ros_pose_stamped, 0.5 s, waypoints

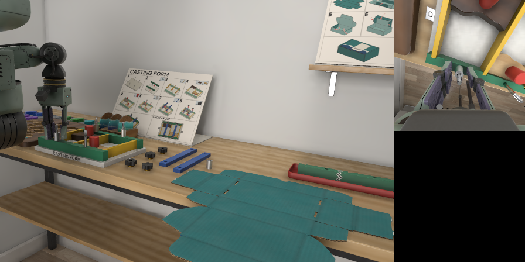R 488 103 918, 0 0 -100, 33 -94 0, 33. Base. Camera -207 -740 1173, 87 44 -22, 46 -89 6
pose: {position: {x: 0.4884, y: 0.1033, z: 0.9181}, orientation: {x: 0.985, y: 0.170, z: -0.001, w: 0.002}}
gripper: {position: 0.0328}
base: {forward: 0.0000, left: 0.0000, turn_left: 0.000}

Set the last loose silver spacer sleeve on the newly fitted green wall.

pose: {position: {x: 0.4893, y: 0.1005, z: 0.9668}, orientation: {x: 0.986, y: 0.169, z: -0.001, w: 0.003}}
